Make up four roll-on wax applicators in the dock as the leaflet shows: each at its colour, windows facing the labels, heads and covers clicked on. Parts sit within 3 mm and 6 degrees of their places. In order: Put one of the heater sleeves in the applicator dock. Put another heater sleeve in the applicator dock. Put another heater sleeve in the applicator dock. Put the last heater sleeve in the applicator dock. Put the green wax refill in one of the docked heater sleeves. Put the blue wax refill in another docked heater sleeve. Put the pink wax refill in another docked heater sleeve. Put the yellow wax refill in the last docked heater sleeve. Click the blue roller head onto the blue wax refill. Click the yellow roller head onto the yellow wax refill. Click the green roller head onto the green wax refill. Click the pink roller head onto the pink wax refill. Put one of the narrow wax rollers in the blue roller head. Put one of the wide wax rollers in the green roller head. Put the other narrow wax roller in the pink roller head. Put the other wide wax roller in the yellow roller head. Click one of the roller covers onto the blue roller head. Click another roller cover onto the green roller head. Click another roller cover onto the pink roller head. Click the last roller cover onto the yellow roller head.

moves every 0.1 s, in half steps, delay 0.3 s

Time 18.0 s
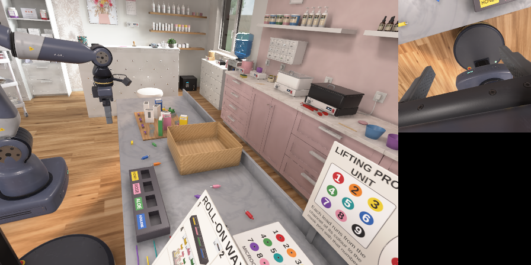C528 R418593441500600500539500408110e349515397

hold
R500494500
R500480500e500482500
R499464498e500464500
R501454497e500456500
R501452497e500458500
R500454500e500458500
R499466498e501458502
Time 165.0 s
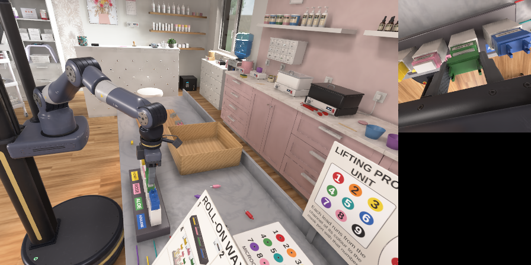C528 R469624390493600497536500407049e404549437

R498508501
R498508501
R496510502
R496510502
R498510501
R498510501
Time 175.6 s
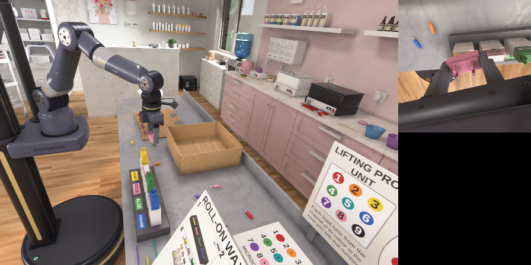C528 R464610426500600501551501414049e391523459

R495554476497510499500
R498530496
R498508501
R498500501500500500500
hold
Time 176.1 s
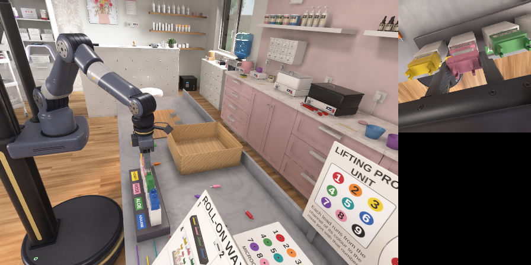C528 R461624408500600500536500407049e395531447

hold
R497502504
R497506504502498499500
R497510504
R496510502
R498510501
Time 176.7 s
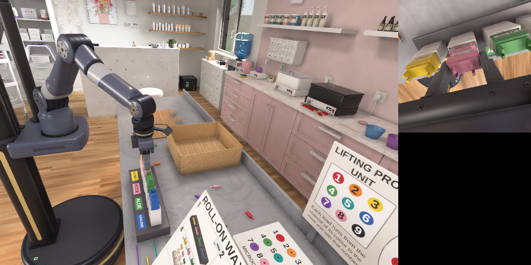C528 R461625409500600500536500407049e395531447

R498510501
R498510501
R498508501
R498510501
R498514501
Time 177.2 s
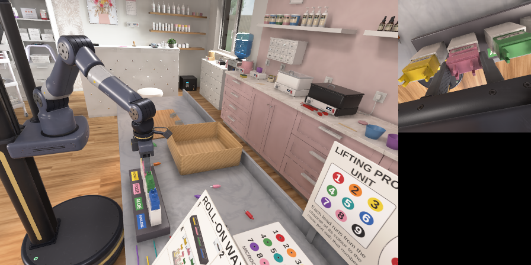C528 R461628409500600501537501407049e396532446

R498518501
R498520501
R498524501
R496526500
hold
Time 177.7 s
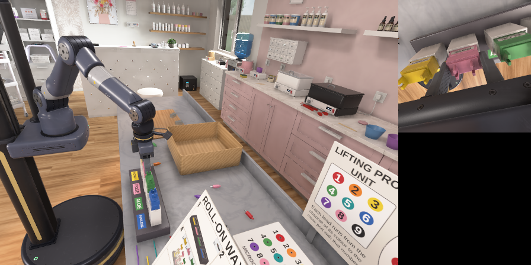C528 R461629409501600501537500407049e396533446

R498518501
hold
hold
R498508501
R498500501500500500511
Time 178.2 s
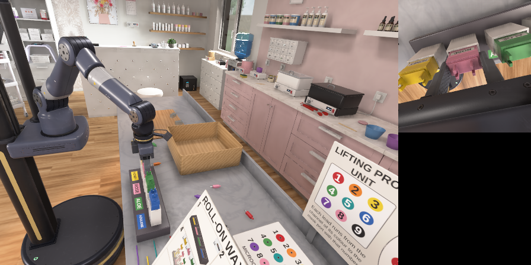C528 R461630409501600501537500407049e397534446

R498498501
hold
hold
R498494501
R498472501
R498442501
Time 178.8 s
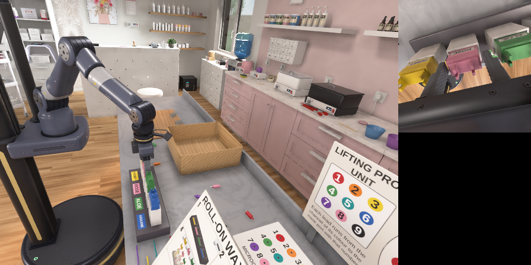C528 R461630409500600501537501407060e397533446

R496410502499492503500
R495400512497484508500
R485432552496476511500
R474478593495470512480
R468508612493466512500
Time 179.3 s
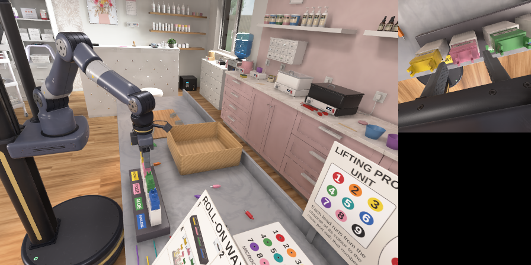C528 R461619409500600501539501408060e394529448

R468524612491464513500
R468530612488462512500
R469530609486460513500
R469528609486458513500
R469530611486456511500
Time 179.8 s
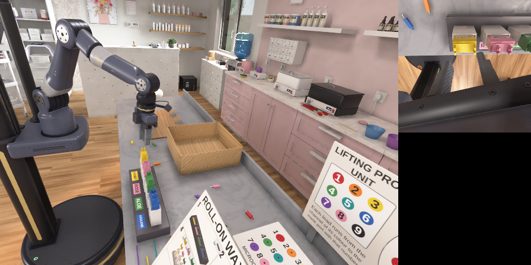C528 R454613432490599492563501423040e389520462

R470528608483454511500
R471528605482454509500
R472528607481454507500
R471530610481454507500
R473530609482456504500
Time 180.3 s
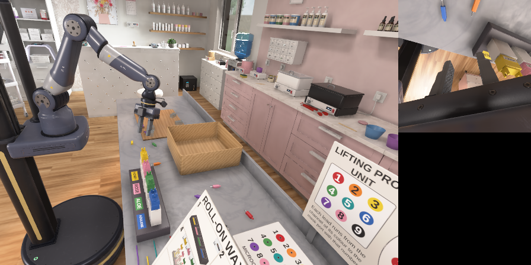C528 R446621462486595472589500455040e387516480

R476528605483458502500
R476528605483460502500
R477528607484462499500
R477530607486464498500
R477532607486466498500
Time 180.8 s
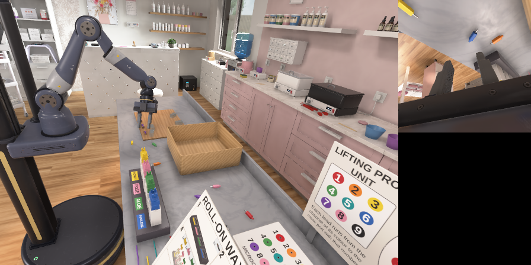C528 R439629491498587451600500496040e386518500

R477540603488470497500
R479546590492474497500
R488552553495482498500
R496548515497490499500
R499532498
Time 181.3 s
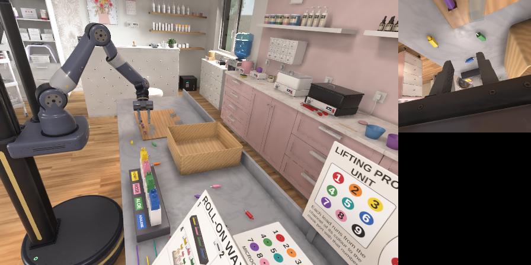C528 R433638521518579441596500529040e384526522

hold
hold
hold
R500498496500500500480
hold
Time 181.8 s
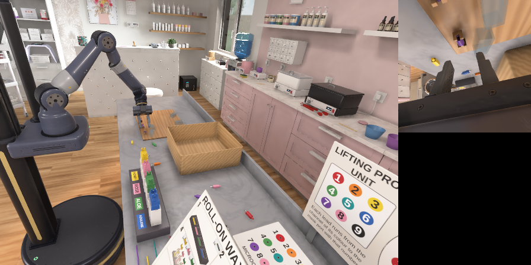C528 R431648528524577441592500538040e385533531

hold
hold
hold
hold
R499502498
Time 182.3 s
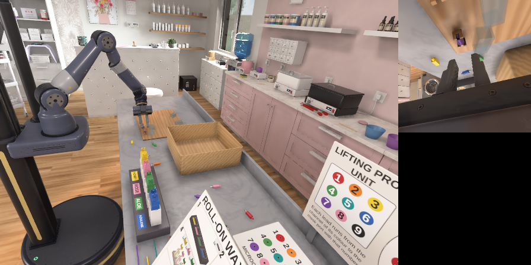C528 R431648528524577441592500538021e385533531

R499518498
R499536498500498500500
R499538498
R499528498
R501514497
hold
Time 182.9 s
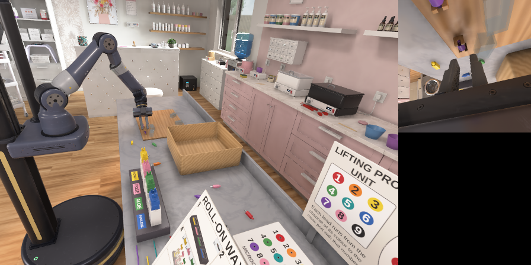C528 R431652528524577440592501538020e387535532

R499500498
R497500499502500499480
hold
R499498498
hold
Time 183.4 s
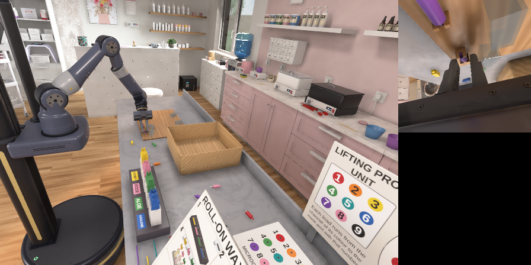C528 R432656528525577441592500539020e388538534

hold
hold
R500482496
R501462493
R507440470
R515428439
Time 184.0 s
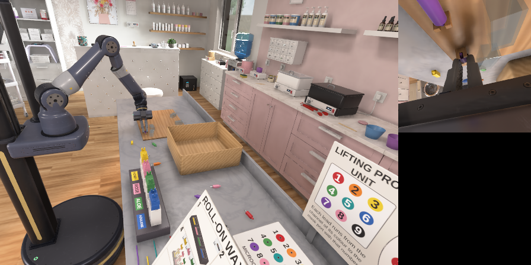C528 R432656528525577441592500539011e388538534

R522426413
R526436398
R530446392
R530452388
R531456387497502499500
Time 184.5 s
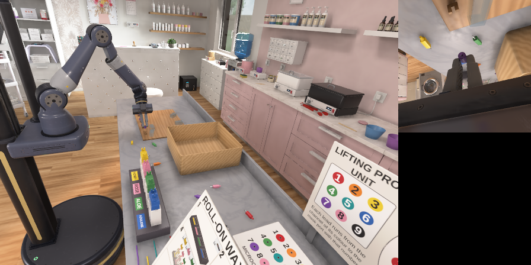C528 R436639514525577441592500539011e385526521

R531458387
R531460385
R529462386500500500500
R531464385
R531466387
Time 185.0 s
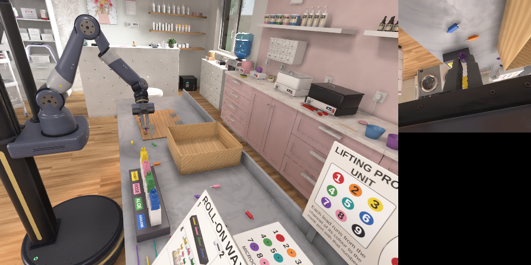C528 R444627483524577441593500538011e383516501

R532468384499502498500
R532468384
R532468384
R531470382
R532472384
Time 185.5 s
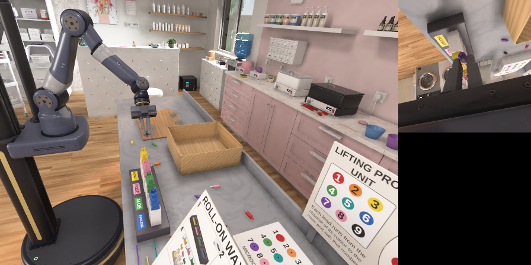C528 R453618451524577441593500537011e381512485

R533472381
R533476381
R534480383499502498500
R532482384
R532488384
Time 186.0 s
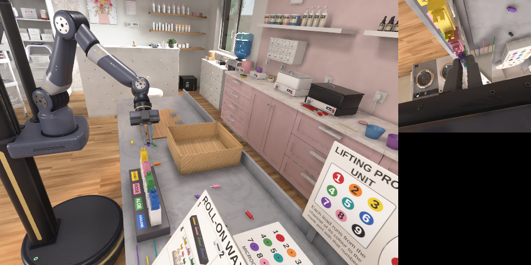C528 R462610419523577441593500537011e383514471

R533500381
R530514394
R520530428
R509538464
R503526492
